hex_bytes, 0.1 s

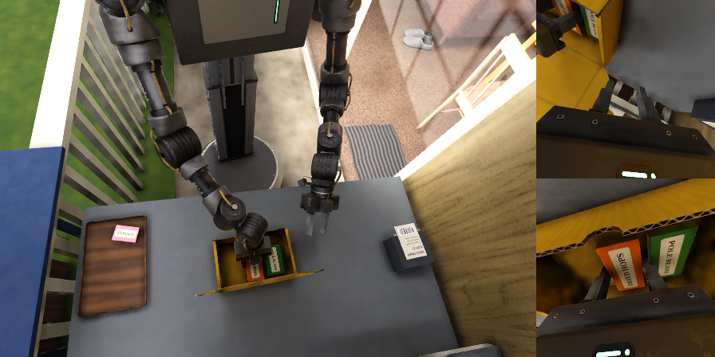R 29 995 126, 6 95 -30, 98 0 18, 54. L 222 881 211, -2 65 -76, 94 28 21, 40. Base. Camera 1023, 7 91 40, 100 -8 0

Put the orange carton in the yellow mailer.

80B7FE807800800800880800800800800800800A2E800800800
